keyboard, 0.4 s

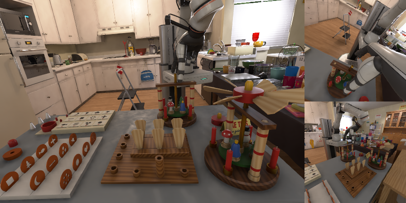R 108 138 708, -21 98 7, 3 -7 100, 136, tips 21 -15 175, 34 149 177, 9 149 178, -14 57 94, -30 55 84. Base. Camera 371, -3 35 94, 100 8 0

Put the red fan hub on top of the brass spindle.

> d19 r4 s8 q3 l1 x14 thumb 0 12 1 index 0 -12 1 middle 0 -13 0
